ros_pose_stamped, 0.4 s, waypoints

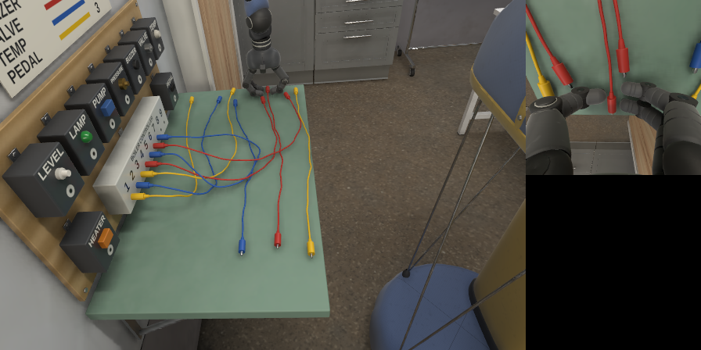R 624 -564 803, 0 -9 -100, 100 -4 0, 21, tips 0 -23 158, 15 20 159, -15 21 160. Base. Camera 534 523 1410, 10 -73 -67, -99 -4 -9
pose: {position: {x: 0.6243, y: -0.5638, z: 0.8026}, orientation: {x: 0.720, y: 0.693, z: -0.033, w: 0.032}}
gripper: {position: 0.0208}
thumb: {thumb_x: 0.0000, thumb_y: -0.0226, thumb_z: 0.1584}
index: {index_x: 0.0152, index_y: 0.0202, index_z: 0.1589}
middle: {middle_x: -0.0152, middle_y: 0.0211, middle_z: 0.1602}
base: {forward: 0.0000, left: 0.0000, turn_left: 0.000}

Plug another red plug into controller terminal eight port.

pose: {position: {x: 0.6230, y: -0.5642, z: 0.8003}, orientation: {x: 0.720, y: 0.693, z: -0.035, w: 0.032}}
gripper: {position: 0.0112}
thumb: {thumb_x: 0.0000, thumb_y: -0.0177, thumb_z: 0.1584}
index: {index_x: 0.0152, index_y: 0.0162, index_z: 0.1599}
middle: {middle_x: -0.0152, middle_y: 0.0161, middle_z: 0.1602}
base: {forward: -0.0004, left: 0.0004, turn_left: 0.000}
